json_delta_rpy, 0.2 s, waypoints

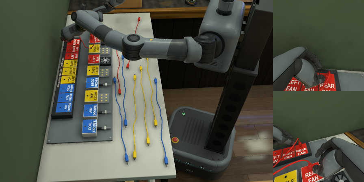R 723 -2 100, 4 56 -82, 97 -23 -11, 19, tips 16 31 123, 26 71 125, 6 62 124, -13 41 62. L 810 123 103, 36 -43 -83, -70 -71 7, 20, tips 17 -29 124, 25 -64 124, 6 -65 125, -13 -41 67. Base. Camera 30 1182 1040, 23 -63 -74, -94 -35 0

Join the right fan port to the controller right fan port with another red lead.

{"right": {"position": {"x": -1.1, "y": -15.0, "z": 45.4}, "rotation": {"roll": -6.8, "pitch": -1.2, "yaw": 1.8}, "grip": 0.21, "thumb": {"thumb_x": 0.2, "thumb_y": -2.2, "thumb_z": 0.4}, "index": {"index_x": -0.5, "index_y": -5.1, "index_z": -0.5}, "middle": {"middle_x": 0.0, "middle_y": 2.3, "middle_z": -0.1}, "ring": {"ring_x": -0.1, "ring_y": -0.8, "ring_z": 3.5}}, "left": {"position": {"x": -11.6, "y": 15.3, "z": 48.7}, "rotation": {"roll": 5.7, "pitch": 3.3, "yaw": -0.6}, "thumb": {"thumb_x": -0.2, "thumb_y": 0.2, "thumb_z": 0.3}, "index": {"index_x": -0.2, "index_y": 0.0, "index_z": 0.4}, "middle": {"middle_x": 0.0, "middle_y": -0.5, "middle_z": 0.2}, "ring": {"ring_x": -0.1, "ring_y": -0.3, "ring_z": -0.3}}}
